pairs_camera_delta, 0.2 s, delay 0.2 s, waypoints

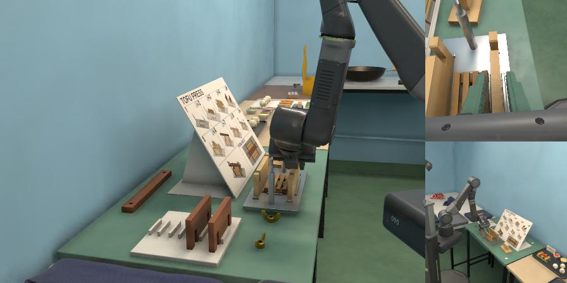R 219 62 1143, 23 44 87, 96 5 -28, 24. Base. Camera 438, -3 -96 -26

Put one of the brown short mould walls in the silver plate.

position x=-2 y=-4 z=-7 rotation rx=+0.0 ry=+0.0 rz=+0.1
